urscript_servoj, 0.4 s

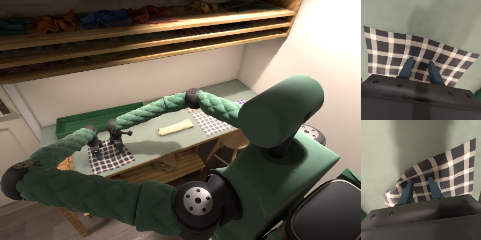R joints 83 -9 -113 59 95 -68 -16, 809 298 13, 0 0 -100, -100 9 0, 38. L joints 90 52 -119 86 91 -61 -61, 825 434 13, 0 0 -100, 100 -9 0, 39. Torso joints 702. Base. Camera -78 426 1045, 61 -41 -68, -52 -85 4
servoj([1.4555, -0.1577, -1.9711, 1.0314, 1.6631, -1.1810, -0.2826]) # right
rq_move(166) # right
servoj([1.5688, 0.8993, -2.0747, 1.5070, 1.5951, -1.0582, -1.0577]) # left
rq_move(165) # left
set_torso([0.702])
set_base([0.000, 0.000, 0.0000])

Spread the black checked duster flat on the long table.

servoj([1.4532, -0.1560, -1.9686, 1.0319, 1.6634, -1.1787, -0.2842]) # right
rq_move(199) # right
servoj([1.5682, 0.8996, -2.0749, 1.5060, 1.5949, -1.0576, -1.0584]) # left
rq_move(172) # left
set_base([0.000, 0.000, 0.0003])
